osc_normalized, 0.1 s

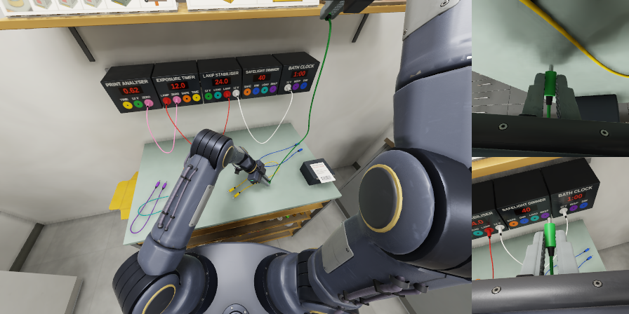R 525 -211 680, 82 0 -57, 0 -100 0, 12. L 469 -163 36, -19 -67 -72, 95 -30 3, 12. Base. Head 0 50. Camera 50 -1 740, 64 0 -77, 0 -100 0

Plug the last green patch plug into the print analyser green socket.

[0.011, 0.032, -0.032, 0.000, 0.006, 0.007, 1.00, -0.032, -0.022, 0.026, 0.089, -0.028, -0.056, 0.99, 0.000, 0.000, 0.000, 0.000, 0.000]
